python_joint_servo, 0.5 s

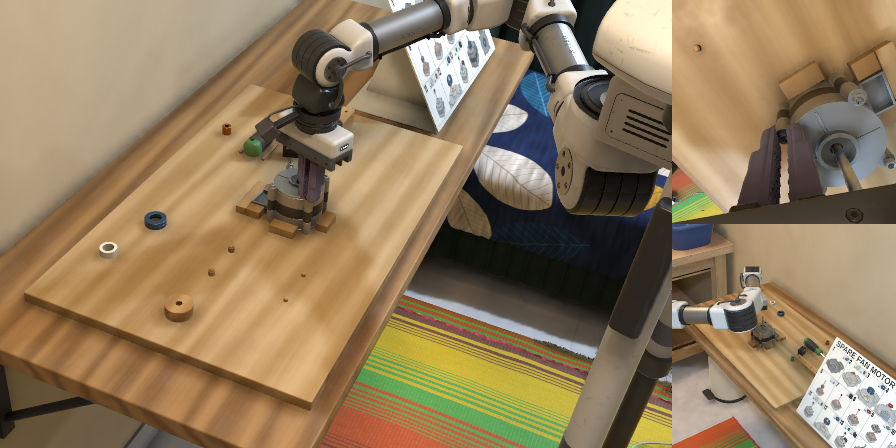R joints 49 104 -91 123 -79 81 166, 635 91 98, 0 0 -100, 100 -6 0, 8. Torso joints 621. Base. Camera -33 1008 898, 44 -66 -60, -79 -61 9
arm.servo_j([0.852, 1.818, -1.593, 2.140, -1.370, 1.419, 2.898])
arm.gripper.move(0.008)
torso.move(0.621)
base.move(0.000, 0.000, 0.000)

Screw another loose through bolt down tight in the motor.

arm.servo_j([0.853, 1.818, -1.591, 2.139, -1.369, 1.421, 2.880])
arm.gripper.move(0.023)
